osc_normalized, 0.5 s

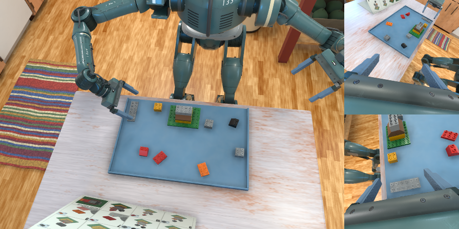R 455 -266 830, -4 68 -74, 100 5 -1, 110. L 380 348 977, 33 -69 -64, -90 -44 1, 110. Base. Camera 974 49 1735, -48 -14 -87, -18 98 -6

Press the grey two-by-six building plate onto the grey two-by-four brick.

[-0.001, -0.038, -0.066, -0.003, -0.011, 0.005, -1.00, 0.000, 0.000, 0.000, 0.000, 0.000, 0.000, -1.00, 0.000, 0.000, 0.000]
